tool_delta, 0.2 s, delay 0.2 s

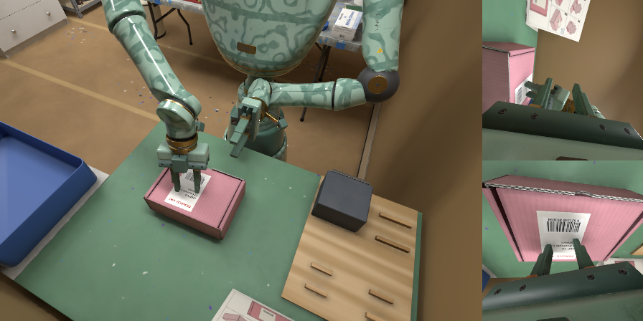R -131 567 324, -3 94 -34, 100 0 -7, 40. L -9 480 386, -37 -1 -93, 0 -100 1, 40. Base. Camera 1474, 1 81 58, 100 -1 0

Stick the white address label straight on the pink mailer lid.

R521507486499500500500 L500500501 B500500500
